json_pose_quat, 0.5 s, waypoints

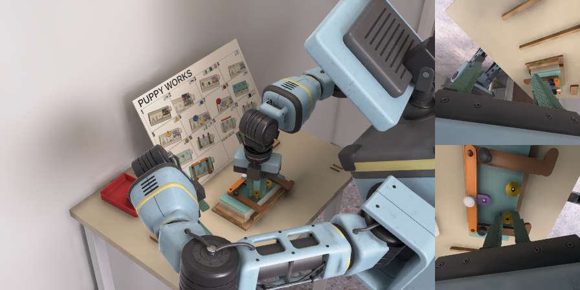R 446 115 65, -1 0 -100, -92 -39 1, 20. L 436 321 128, -34 -37 -87, 75 -66 -1, 90. Base. Camera -161 980 1068, 50 -59 -63, -77 -64 -1
{"right": {"position": [0.446, 0.115, 0.065], "rotation": [0.003, 0.833, -0.554, -0.001], "gripper": 0.020}, "left": {"position": [0.436, 0.321, 0.128], "rotation": [0.103, 0.880, 0.397, -0.238], "gripper": 0.090}, "base": [0.000, 0.000, 0.000]}

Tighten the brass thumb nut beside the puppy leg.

{"right": {"rotation": [0.003, 0.831, -0.556, -0.001], "gripper": 0.034}, "left": {"position": [0.436, 0.321, 0.127]}}
